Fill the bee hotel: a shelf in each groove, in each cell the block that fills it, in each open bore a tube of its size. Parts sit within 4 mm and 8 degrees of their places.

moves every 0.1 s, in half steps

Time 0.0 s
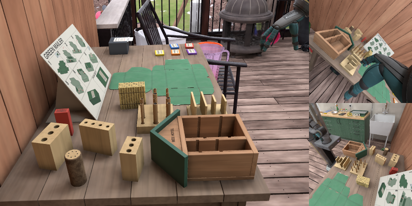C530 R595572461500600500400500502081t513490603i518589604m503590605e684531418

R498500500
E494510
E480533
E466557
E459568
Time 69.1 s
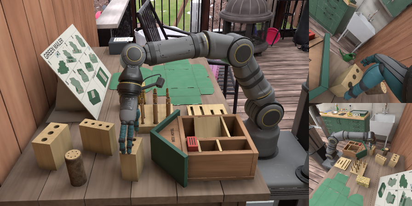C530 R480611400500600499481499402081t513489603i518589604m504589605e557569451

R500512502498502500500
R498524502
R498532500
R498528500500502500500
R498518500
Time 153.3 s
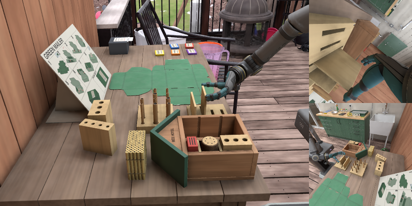C530 R540609466402518500500501400081t513487602i518592602m504592604e628541458

R499438506528490520500t499508502i500493503m500492501
R499452508533488525500t500512502i500490503m500488501
R499466508535488527500i500491502m500489501
R500474510535488527500i500491500m500488500
R497480509535488527500t500508500i500489500m500488500
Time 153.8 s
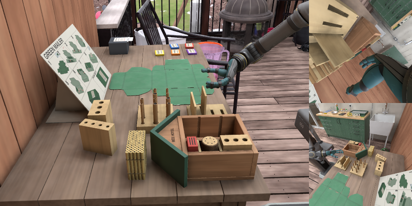C530 R540598467400501494506525403067t513499604i518580606m504578605e633538458

R497482509535486529500t499512500i500489500m500488500
R497486509535486529500t499512500i500488500m500488500
R498488511535486529500t500511500i500489500m500488500
R498490511535488529500t500511500i500488500m500488500
R498492511535488529500t500510500i500488500
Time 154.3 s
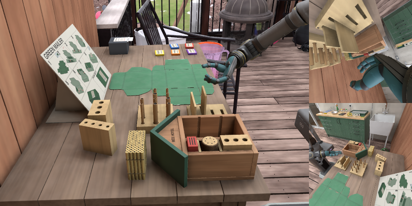C530 R540594469403483482507552415033t513515605i518562606m504559605e632539459

R498492511535488529500t500510500i500494500m500495500
R498492511535486529500t500506500i500496500m500499500
R498494511535486529500t501504499i500495499m500496499
R498496511534486531500t500501500i500497500m500498500
R498496511534486531500t500502500i500498500m500499500e480508499
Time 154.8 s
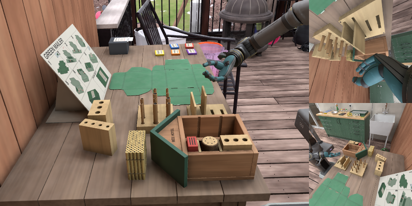C530 R540592471411469466501574432015t513525604i518552605m504552605e630540460

R498496511534488531500t501510497i500494498m500498499
R496496511534488531500t500501500i500499500m499500500
R496498511534486531500i500502500
R496498511532486531500t499497502m500501501
R498498511532486531500
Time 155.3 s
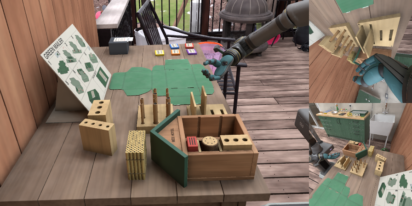C530 R540592472424461448488587452013t513526604i518552605m503552605e625542461

R498498511532486531500
R496498511532486531500
R496498511532486531500
R495498509532488531500
R495500509532488531500
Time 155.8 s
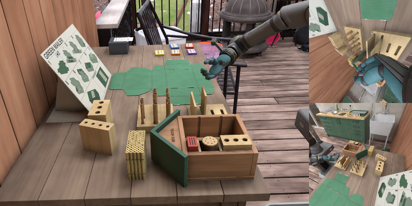C530 R539591474441460430470591472013t513527605i518552605m504552605e622545462

R495500509532486531500
R496502511532486531500
R496500511532486533500
R498500511532486533500
R497502509532486531500
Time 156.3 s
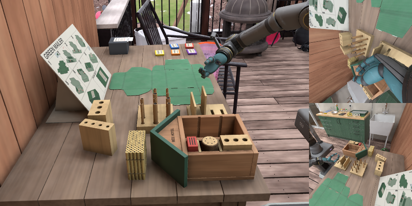C530 R539592475458466416450586490013t513527605i518552605m504552605e619547464

R495502509530486532500
R495502509530486532500e484516503
R495502509530486534500
R497504509532486533500
R497504509530486534500
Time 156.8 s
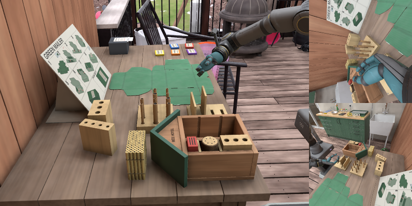C530 R539592477473478406433574501013t513527605i518552605m504552605e616551466

R497506509530486534500
R495506507530486534500
R497506507530486534500
R497506509530486532500
R497508509530486532500
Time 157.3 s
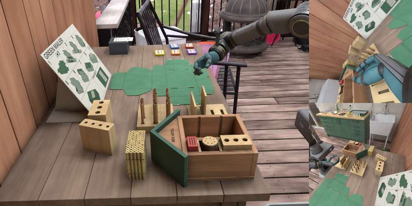C530 R539595478489497401414551508013t513527605i518552605m504552605e614553467

R497510507532486531500
R497512507532486533500
R499514506530486534500
R499516506530484534500
R499520506530484534500
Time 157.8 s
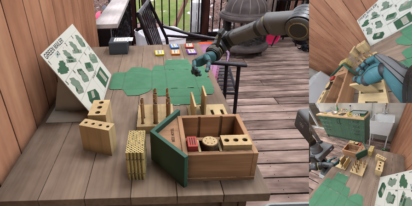C530 R539598480498519402404526507013t513527605i518552605m504552605e612555469

R497524507530486532500
R497532507530486532500e486516500
R499542504527488528500e482520499
R500552502520490521500
R500554502512494514500
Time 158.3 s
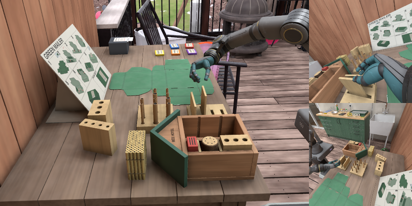C530 R538605481501538408400504500013t513527605i518552605m504552605e609559469

R500540502
hold
hold
hold
hold
R500510486500502500500
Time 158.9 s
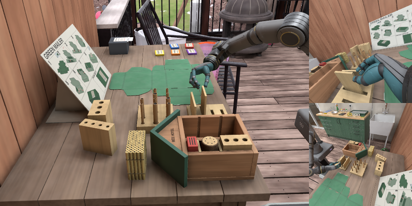C530 R539612481501542409400500499013t513527605i518552605m504552605e608561470

R500520474500504500500
R500524465
R501522469500504500500
R501514480
hold
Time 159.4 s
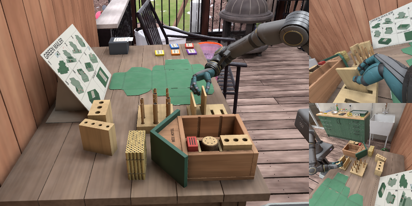C530 R539616476499542409400500501013t513527605i518552605m504552605e608560467

hold
Rt500505500i500498501m500497500
Rt500507500i500496501m500495500
Rt500507500i500495500m500494500
Rt500507499i500493499m500494499
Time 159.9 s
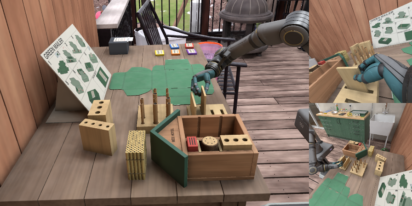C530 R539616475499542409400500501005t513531605i518549606m504549606e608559467

Rt500502499i500494499m500499499
Rt501510496i500495498m500497498
Rt502518493i499491496m500495497
Rt503523491i499488495m500493497
Ri499488495
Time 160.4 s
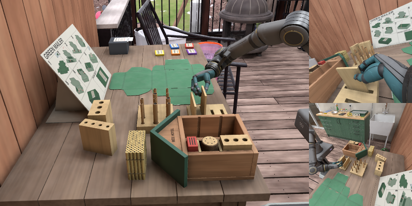C530 R539616475499542409400500501002t513533605i518547606m503548605e608559467

Rt502521491
Rt502520491i498487494
hold
hold
hold
R500492500
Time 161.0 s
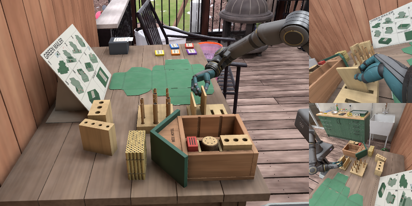C530 R539616475499542409400500501002t512534605i516547605m503548606e608559467

R500484500
R500478500
R500476500
R500476500
R500476500
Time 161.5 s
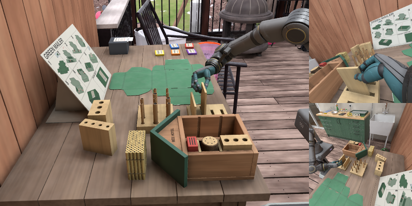C530 R539612475499542409400500501002t512534605i516548605m503548605e609557466

R500476500
R500478502
R500486502
hold
hold
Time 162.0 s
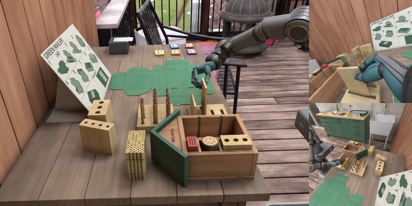C530 R539609475499542409400500501002t512534605i516548605m503548605e611556466

R500498500
hold
R502496498502500500500
R514480488510500500500
R530464475520500501500
R545454456533500501500
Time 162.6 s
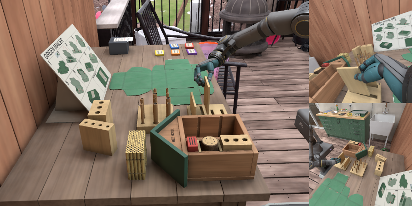C530 R541606473498547412400500502002t512534605i516548605m503548605e614552463

R556454446540498499500
R555458440544498499500
R551464439544498499500
R542468436547498500500
R536472435547498500500
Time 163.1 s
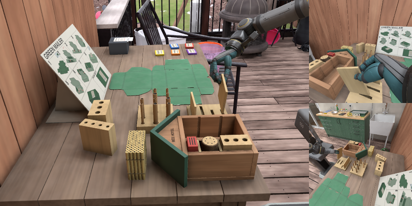C530 R553598460499575434400499501002t512534605i516548605m503548605e638536455

R526476435547498500500
R518476434547498500500
R507478434547498500500
R501478433547498502500
R491480433547498502500
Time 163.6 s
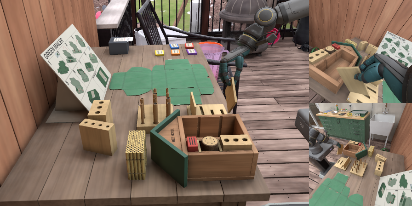C530 R556594446500593464400499499002t512534605i516548605m503548605e657533459

R484482430547498502500t502519492m501492496
R476486429547498502500
R468488428547500502500
R460490430547500502500
R454494429547500502500
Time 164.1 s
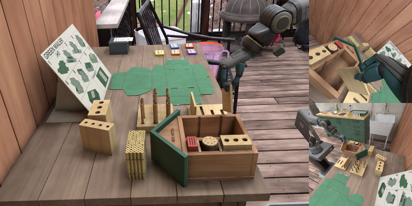C530 R551591432499600495400499498002t512534605i516548605m503548605e653533454

R445498428547500502500
R437502425545498503500
R429508425545498505500
R427516429543498503500e415550413
R438526441537500504500e428552421
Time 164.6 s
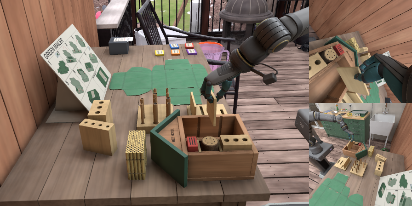C530 R535592416497595532400499496002t512534605i516548605m503548605e635539439

R453532459527500504500e447544438
R472524478
R487512494506498501500
hold
R500500502
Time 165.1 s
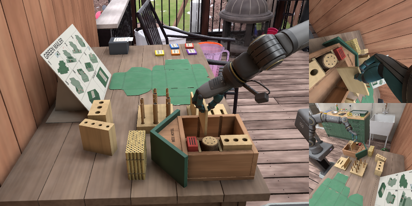C530 R530596412496591541400498495002t512534605i516548605m503548605e628545431

R500500502
hold
hold
hold
R499498504
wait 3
R500502500504500501500
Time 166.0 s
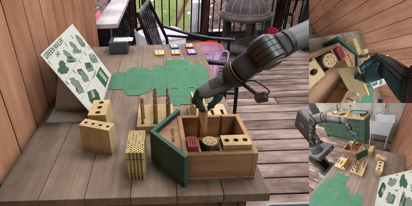C530 R530596412496591541400498495002t512534605i516548605m503548605e628545431

R499506496510500500500
R501508496514500500500
R499506496512500500500
R500510498508500501500
R500512500
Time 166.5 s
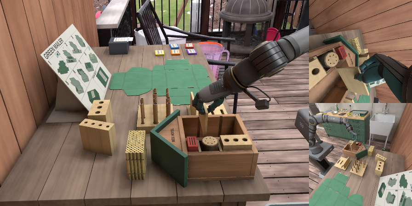C530 R530598411496588548400498495002t512534605i516548605m503548605e628547429

R500512500t501519492i501487495
R500508500
R499508504494500499500
R500510510488500500500i499488495
R500506510488500500500
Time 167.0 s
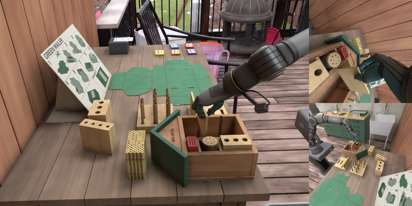C530 R530600412496589546400498495002t512533605i519547605m503548605e628546429

R501502506
hold
hold
hold
R498484502
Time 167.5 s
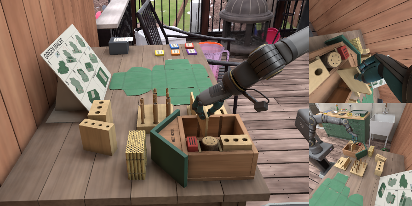C530 R530601412496590544400498495002t512533605i520547605m503548605e628546430

R498472502
R498472502
hold
R500494502
hold
hold
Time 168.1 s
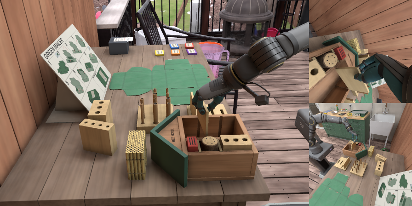C530 R530597412496590543400498495002t512533605i520547605m503548605e628545430

R500500500504506501500t502520491
R498502500507510503500
R500504498509512505500
R500504498509510505500
R500506500
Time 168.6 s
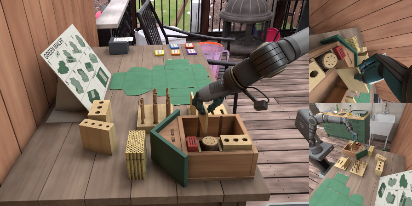C530 R530597412496588547400496500002t512533605i520547605m503548605e627547428

R498512500
R498512500
R500508500
R501508504494500499500t503520492i497489495
R502508510488500500500
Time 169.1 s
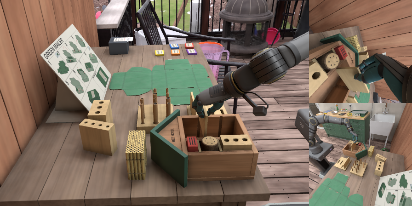C530 R530600411497588548400495502002t512533605i519547605m503548605e627548427

R500506510
hold
hold
hold
R498526502498500498500
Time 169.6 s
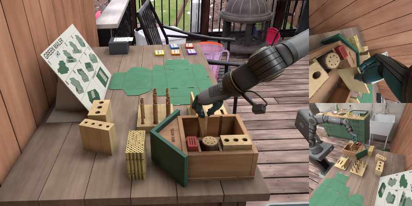C530 R530601412497590544400495502002t512533605i517547605m503548605e628547428

R498554502
R499580504
R499584504500500498500
R501570504
R500550502t503515494i500491497m500494497
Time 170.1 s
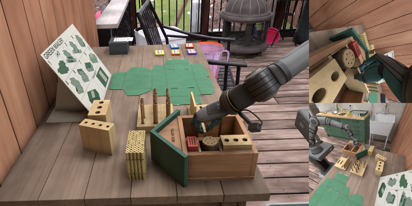C530 R530615412498590544400497502002t512533605i517547605m503548605e625549426

R500526502t501505498i500497499m500498499
Rt500499500i500501500m500501500
Rt500499500m500501500
Rt500499500i500502500m500502500
R498500502t500498500i500502500m500502500
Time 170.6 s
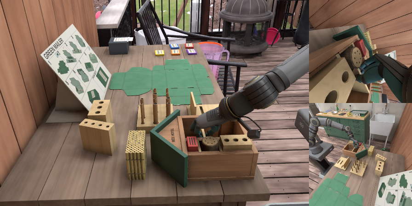C530 R530619412498590544400497502007t512531605i518549605m503550606e625550425

Rt500494500i500505500m500505500
Rt501495500m500503500
Ri500502500m500501500
hold
hold
hold
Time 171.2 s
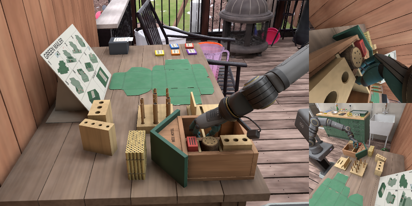C530 R530619413498590544400497502015t513525605i518553605m503553605e625550425

R500472502
R501446504498500500500
R501434516496498499500
R500442536492498499500
R498458573484498499500
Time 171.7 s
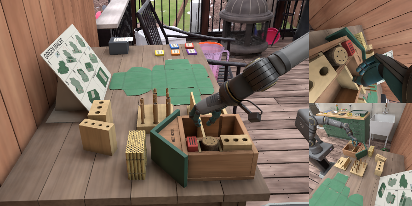C530 R530609416498591541400497501015t513525605i518553605m503553605e627547429

R497474606475498498500
R497488628471498499500
R498496636469498499500
R499502638467498497500
R499508638467498497500
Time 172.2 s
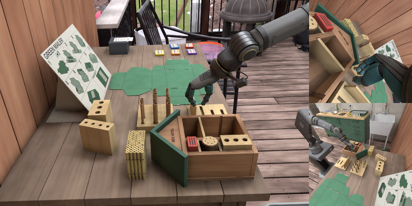C530 R530607443499598519400499500015t513525605i518553605m503553605e631540444

R497514638467498497500
R498520632469498499500
R498526608476498500500
R499528577484500501500
R499522543490500500500
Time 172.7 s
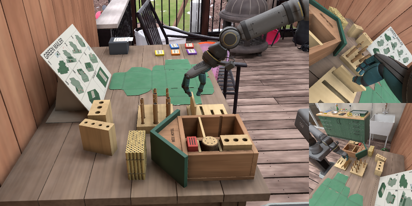C530 R529612465499600501400499499015t513525605i518553605m503553605e630540458

hold
hold
R500500502
hold
R500502500
R500510498502498500500
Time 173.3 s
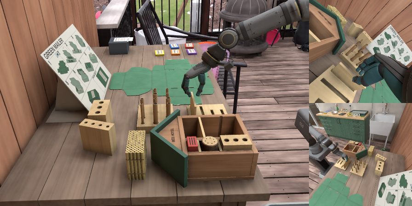C530 R530613467500600499400500499015t513525605i518553605m503553605e629540459

R499522496504498497500
R499532496
R500534498
R500524500
hold
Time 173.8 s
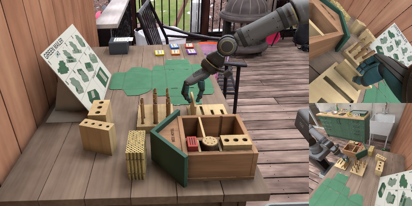C530 R530619467501600501400501499015t513525605i518553605m503553605e627541459

hold
Rt500505500i500497500m500497500
Rt500507500i500495500m500494500
Rt500507500i500495500
Rt500507500i500494500m500494500
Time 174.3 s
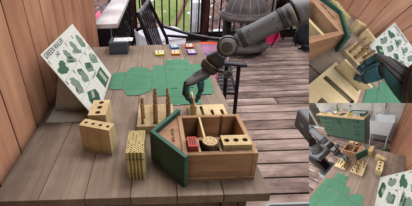C530 R530619467501600501400501499005t513531605i518549606m503548606e627541459

Rt500502499i500494500m500499499
Rt500506498i500498499m500498499
Rt501511496i500496497m501497498
Rt502517494i499493496m501495498
Ri499491496
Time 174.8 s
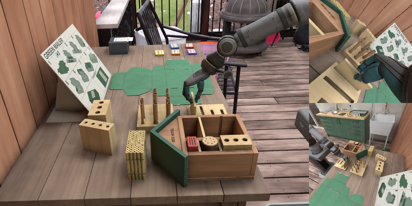C530 R530619467501600501400501499002t513533605i518548605m504548606e627541459

Rm500494497
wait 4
R500500500
hold
hold
R500472500
R501444496
R505414483
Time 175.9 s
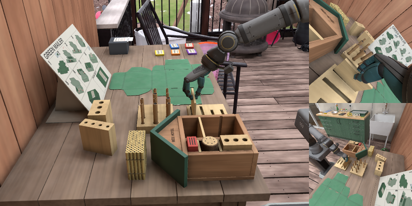C530 R530616466501600501400501498002t513533605i517547605m503547605e628541459

R513400465
R523404442
R532418422
R537438407500500500500
R540452396
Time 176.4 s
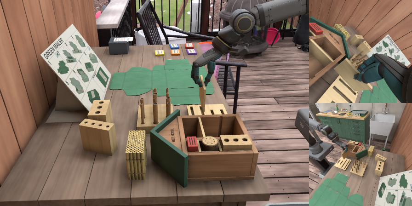C530 R535596451500600501400500499002t513533605i517547605m503547605e638536454

R541466390
R542480388498500500500
R542492388
R543502392
R534514413500500500500
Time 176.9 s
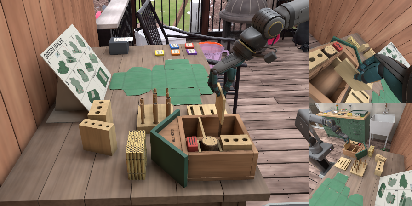C530 R545593426500600500400500499002t513533605i517547605m503547605e645534451

R524520439
R511518468
hold
hold
hold
hold
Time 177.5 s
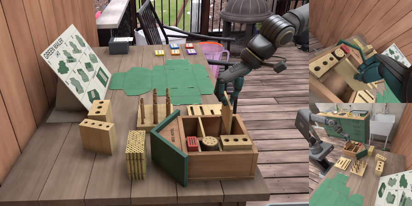C530 R547596420500600500400500499002t513533605i517547605m503547605e646534450

R500500500504496499500
R500502500508494499500
R500502498510492498500
R500504498510492498500
R500508500
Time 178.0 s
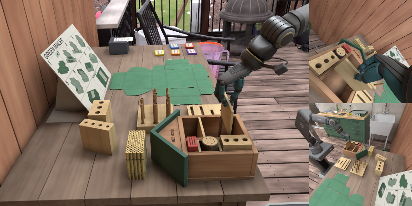C530 R547596420500600506400501494002t513533605i517547605m503547605e645534449

R500514500
R500512500
R500508498
R500510502494500501500
R499514508488500500500
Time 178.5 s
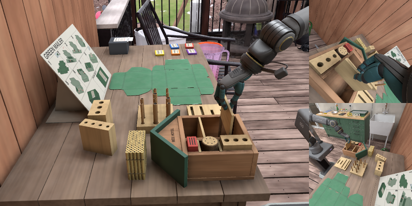C530 R547599419500600505400500493002t513533605i517547605m503547605e644535449

hold
R499504508
R498500502498500500500
Rt500515494m500495498
hold
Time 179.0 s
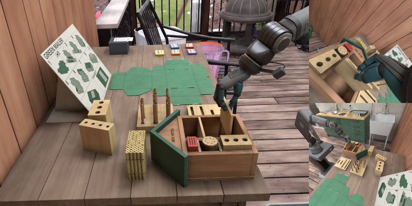C530 R547600420500600501400500494002t513533605i517548605m503547605e645534450

R500504502
R500526502
R501554504498500500500
R498576502
R498584502
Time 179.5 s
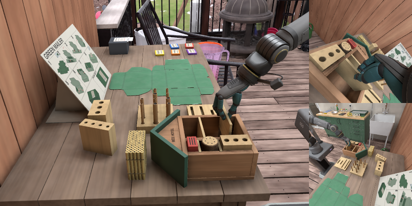C530 R547610421500600501400500494002t512533605i517548605m503547605e643535449

R498570502
R500550502t501511496i500493497m501496498
R501526504t500504499i500498499m500499499
Rt500499500i500501500m500501500
Rt500499500i500501500m500501500
